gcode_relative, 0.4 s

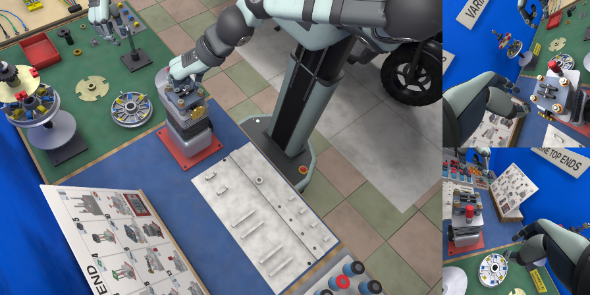R 536 -200 303, -22 26 -94, 76 64 0, 14, tips 12 21 104, 13 58 105, 5 37 62, -9 34 55. L 492 38 314, 1 -2 -100, -87 49 -2, 20, tips 12 -16 105, 13 -61 105, 5 -36 62, -8 -34 55. Base. Camera 723 452 880, -31 -37 -88, -80 59 4

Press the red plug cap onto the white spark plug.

T1 G91 G1 X-0.3 Y0.6 Z0.2 A0.0 B0.0 C0.0 S13.6
T2 G91 G1 X7.5 Y52.9 Z5.6 A0.7 B0.5 C0.2 S19.8
